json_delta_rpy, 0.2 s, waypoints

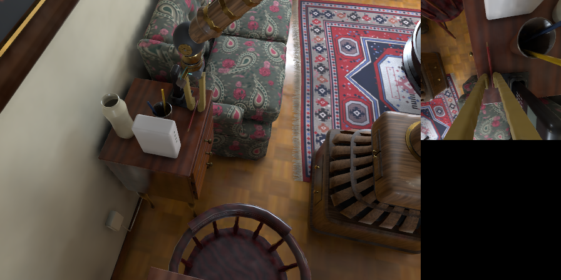R 921 41 763, 0 0 -100, 100 -1 0, 14. Camera 707 655 1647, 12 -47 -88, -98 -22 -2

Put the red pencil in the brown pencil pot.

{"arm": {"position": {"x": -6.5, "y": -0.1, "z": -2.1}, "rotation": {"roll": -0.1, "pitch": 0.0, "yaw": -4.2}, "grip": 0.06}}
